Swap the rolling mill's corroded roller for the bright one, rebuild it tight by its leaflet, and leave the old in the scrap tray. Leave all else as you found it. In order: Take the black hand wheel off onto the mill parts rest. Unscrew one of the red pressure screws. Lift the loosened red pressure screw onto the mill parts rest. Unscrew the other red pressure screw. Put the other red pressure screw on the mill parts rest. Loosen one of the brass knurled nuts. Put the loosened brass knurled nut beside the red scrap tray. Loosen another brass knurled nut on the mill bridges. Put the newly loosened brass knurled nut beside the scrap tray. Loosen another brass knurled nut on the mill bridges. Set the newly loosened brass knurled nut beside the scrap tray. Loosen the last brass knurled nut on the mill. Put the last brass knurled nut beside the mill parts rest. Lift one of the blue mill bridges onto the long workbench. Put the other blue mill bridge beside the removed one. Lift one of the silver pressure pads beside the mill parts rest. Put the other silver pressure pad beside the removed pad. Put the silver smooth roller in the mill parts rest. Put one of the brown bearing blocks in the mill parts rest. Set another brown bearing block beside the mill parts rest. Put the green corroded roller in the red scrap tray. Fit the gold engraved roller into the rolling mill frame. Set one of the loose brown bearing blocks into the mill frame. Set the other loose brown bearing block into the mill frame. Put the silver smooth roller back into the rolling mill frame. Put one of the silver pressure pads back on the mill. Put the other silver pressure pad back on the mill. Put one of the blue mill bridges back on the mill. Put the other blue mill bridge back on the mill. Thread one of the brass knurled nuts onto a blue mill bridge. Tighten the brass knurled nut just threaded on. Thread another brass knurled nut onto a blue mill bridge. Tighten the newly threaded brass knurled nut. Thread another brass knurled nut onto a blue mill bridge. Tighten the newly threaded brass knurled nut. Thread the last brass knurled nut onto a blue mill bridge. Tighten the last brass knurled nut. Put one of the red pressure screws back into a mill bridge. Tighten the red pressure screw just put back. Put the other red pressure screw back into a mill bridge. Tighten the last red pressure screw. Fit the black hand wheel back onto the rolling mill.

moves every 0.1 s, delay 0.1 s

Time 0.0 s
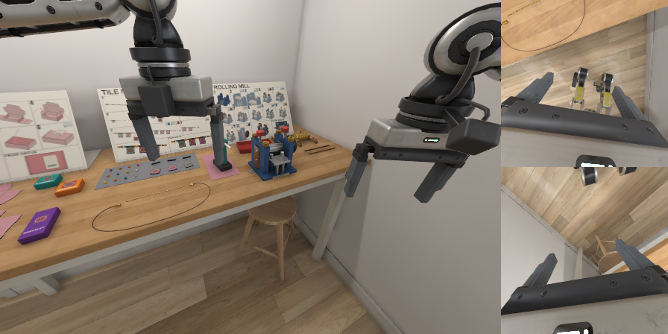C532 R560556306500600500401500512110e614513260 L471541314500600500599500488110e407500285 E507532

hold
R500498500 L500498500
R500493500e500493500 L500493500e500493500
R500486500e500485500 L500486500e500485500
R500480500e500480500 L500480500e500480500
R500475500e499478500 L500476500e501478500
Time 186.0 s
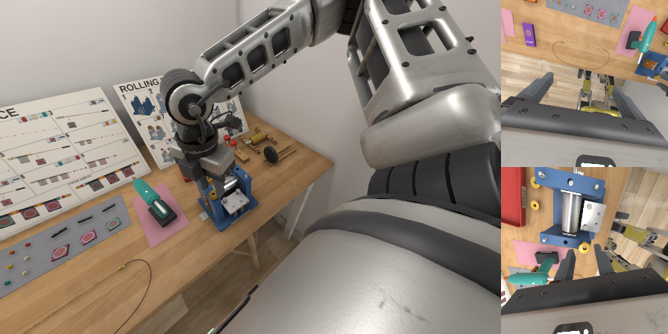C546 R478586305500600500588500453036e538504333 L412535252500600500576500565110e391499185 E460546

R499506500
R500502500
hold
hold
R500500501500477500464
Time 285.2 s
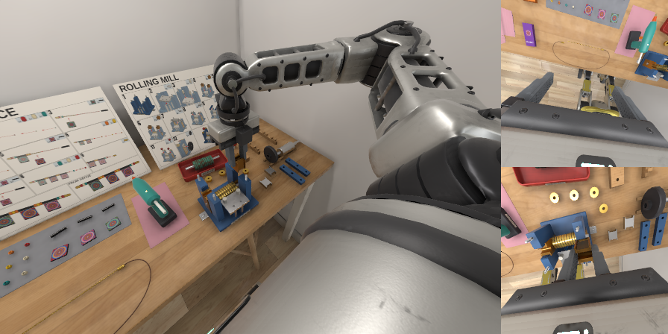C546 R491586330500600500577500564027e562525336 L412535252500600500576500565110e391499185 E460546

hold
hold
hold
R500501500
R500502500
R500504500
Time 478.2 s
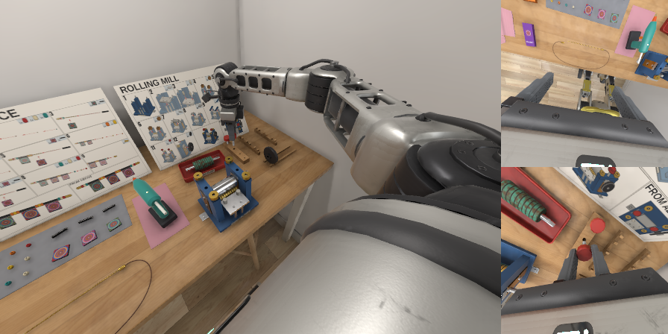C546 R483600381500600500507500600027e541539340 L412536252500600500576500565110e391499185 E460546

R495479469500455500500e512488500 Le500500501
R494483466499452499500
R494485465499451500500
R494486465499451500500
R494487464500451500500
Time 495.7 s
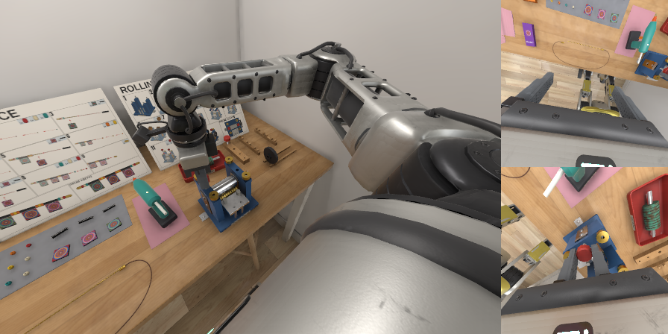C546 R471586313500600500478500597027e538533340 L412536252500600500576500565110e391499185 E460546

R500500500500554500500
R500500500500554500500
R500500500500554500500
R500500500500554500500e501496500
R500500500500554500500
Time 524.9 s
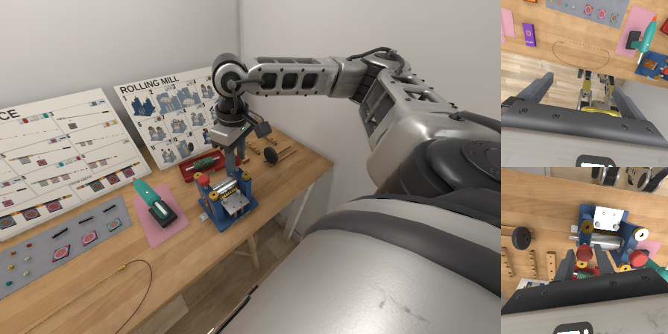C546 R490585329500600500461500408037e562535337 L412536252500600500576500565110e391499185 E460546

hold
hold
hold
R500500500500523500464
R500500500500545500500
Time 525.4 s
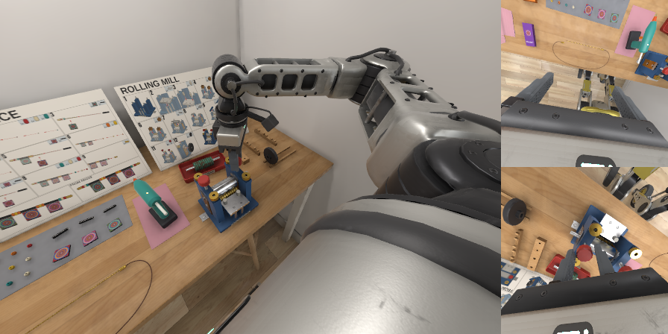C546 R490586329500600500488500401037e562535337 L412537252500600500576500565110e391499185 E460546

R500500500500553500500e500498500 Le501500500
R500500500500554500500 Le499504501
R500500500500554500500
R500500500500554500500
R500500500500554500500
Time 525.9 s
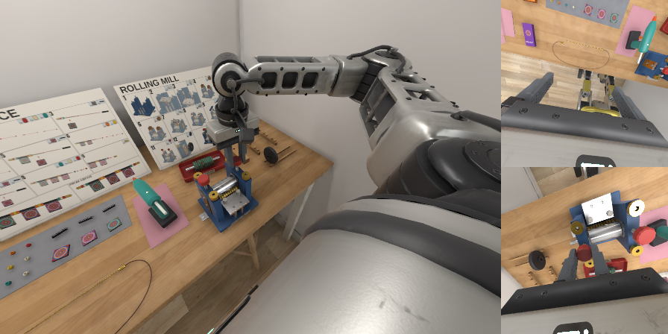C546 R490585329500600500413500451027e562534337 L412536252500600500576500565110e391499185 E460546

R500500500500554500500e500496499
R500500500500554500500
R500500500500554500500
R500500500500554500500
R500500500500554500500
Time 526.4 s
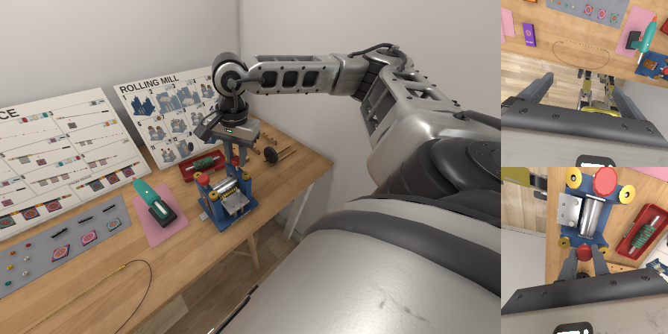C546 R490585329500600500413500548027e562533337 L412536252500600500576500565110e391499185 E460546

R500500500500554500500
R499500500500554500500e500497500
R499500500500554500500
R500500500500554500500
R500500500500554501500
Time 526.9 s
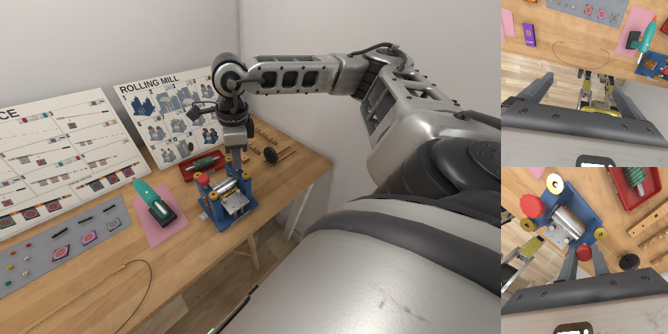C546 R490585329500600500495500600027e562533337 L412536252500600500576500565110e391499185 E460546

R500500500500554500500
R499500501500554500500
R499500501500554500500e500497500
R500500501500554500500
R500500501500554500500
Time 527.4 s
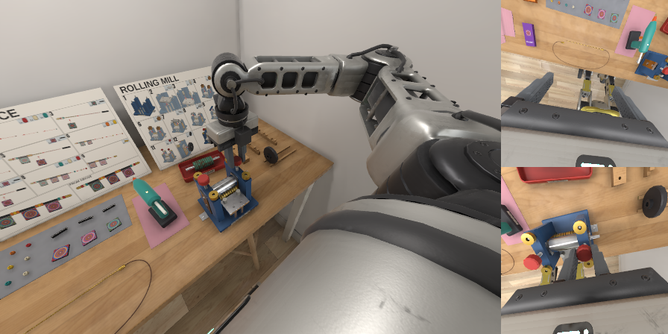C546 R490585329500600500582500557027e562533337 L412536252500600500576500565110e391499185 E460546

R500500501500554500500
R500500501500554500500
R500500501500554500500e500498500
R500500501500554500500
R500500501500554500500
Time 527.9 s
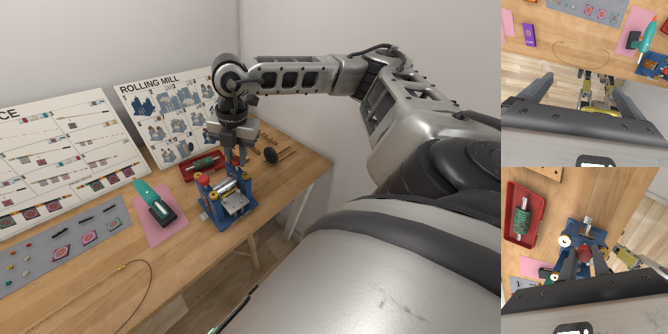C546 R490585329500600500592500460027e562533337 L412536252500600500576500565110e391499185 E460546

R500500501500551500500
R500500501500532500500
hold
R500500501501502500500
hold
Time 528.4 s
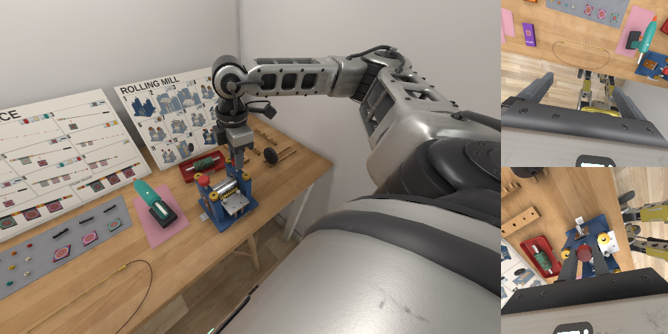C546 R490586329500600500546499411027e562534337 L412537252500600500576500565110e391499185 E460546

hold
R500500501500477500510e501497500 Le501500500
R500500501500454500500
R500500500501446500500
R500500499501446500500
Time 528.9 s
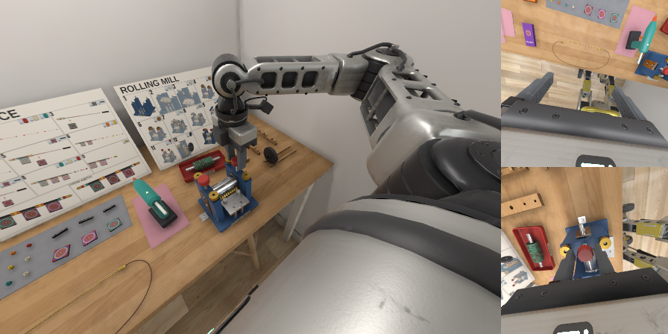C546 R490585329500600499572499431037e562533337 L412536252500600500576500565110e391499185 E460546

R500500499500446500500
R500500500500446500500e501499500
R500500501500446500500
R500501500500446500500
R500501500500446500500
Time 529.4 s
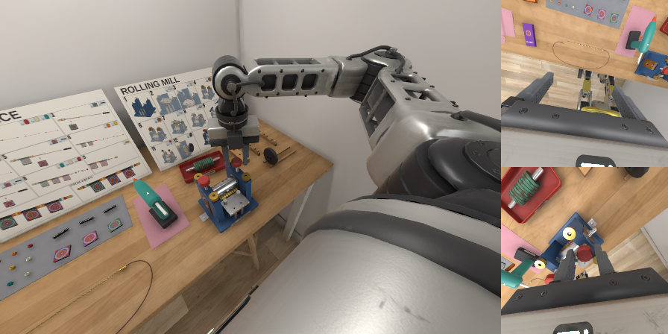C546 R490586329500600500597500525037e562534337 L412537252500600500576500565110e391499185 E460546

R500500500500446500500
R500499500500446500500e500498500 Le501500500
R500500500500446500500
R500500500500446500500
R500500500500446500500
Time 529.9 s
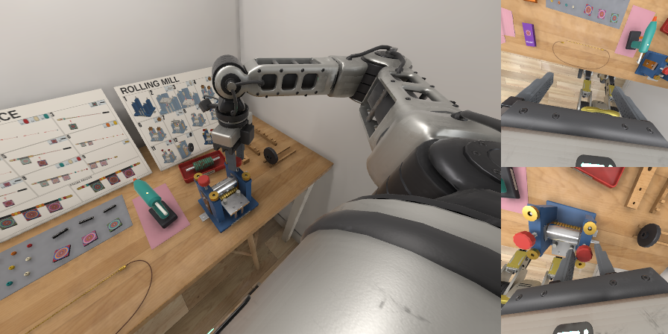C546 R490586329500600500520500598037e562534337 L412537252500600500576500565110e391499185 E460546

R500500500500446500500
R500500500500446500500e500498500 Le501500500
R500500500500446500500
R500500500500447500500
R500500500500447500500
